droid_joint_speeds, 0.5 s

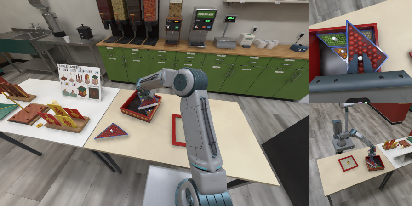R joints -15 45 31 87 -61 49 89, 632 310 973, 45 -10 -89, -23 -97 0, 12. Torso joints 552. Base. Camera 5 164 1565, 70 12 -71, 17 -99 0

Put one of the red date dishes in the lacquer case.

[-0.40, 0.41, 0.01, -0.82, 0.07, 0.36, -0.19, 1.00, 0.000, 0.000, 0.000, 0.000]
